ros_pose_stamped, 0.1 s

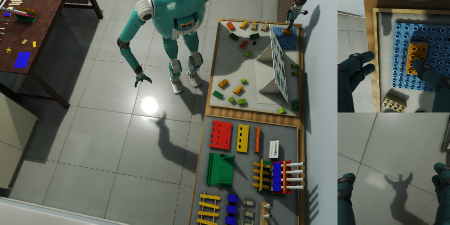R 73 -418 340, 0 -1 -100, 1 100 -1, 126, tips 0 -75 146, 12 74 147, -12 74 147. L 319 709 842, -8 6 -99, 86 -50 -10, 62, tips 0 40 146, 12 -40 147, -12 -40 146. Base. Camera 1325 -385 2304, -41 4 -91, 32 94 -10
right_pose: {position: {x: 0.0732, y: -0.4184, z: 0.3400}, orientation: {x: 0.003, y: 1.000, z: -0.003, w: 0.000}}
right_gripper: {position: 0.1261}
right_thumb: {thumb_x: 0.0000, thumb_y: -0.0749, thumb_z: 0.1456}
right_index: {index_x: 0.0115, index_y: 0.0737, index_z: 0.1467}
right_middle: {middle_x: -0.0115, middle_y: 0.0737, middle_z: 0.1467}
left_pose: {position: {x: 0.3193, y: 0.7085, z: 0.8423}, orientation: {x: -0.865, y: -0.498, z: 0.021, w: 0.047}}
left_gripper: {position: 0.0622}
left_thumb: {thumb_x: 0.0000, thumb_y: 0.0395, thumb_z: 0.1457}
left_index: {index_x: 0.0115, index_y: -0.0398, index_z: 0.1466}
left_middle: {middle_x: -0.0115, middle_y: -0.0397, middle_z: 0.1463}
base: {forward: 0.0000, left: 0.0000, turn_left: 0.000}

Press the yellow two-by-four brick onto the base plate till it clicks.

right_pose: {position: {x: 0.0729, y: -0.4186, z: 0.3398}, orientation: {x: 0.003, y: 1.000, z: -0.003, w: 0.000}}
right_index: {index_x: 0.0115, index_y: 0.0736, index_z: 0.1468}
right_middle: {middle_x: -0.0115, middle_y: 0.0736, middle_z: 0.1468}
left_pose: {position: {x: 0.3225, y: 0.7075, z: 0.8371}, orientation: {x: -0.865, y: -0.498, z: 0.021, w: 0.047}}
left_gripper: {position: 0.0637}
left_thumb: {thumb_x: 0.0000, thumb_y: 0.0411, thumb_z: 0.1457}
left_index: {index_x: 0.0115, index_y: -0.0398, index_z: 0.1467}
left_middle: {middle_x: -0.0115, middle_y: -0.0407, middle_z: 0.1462}
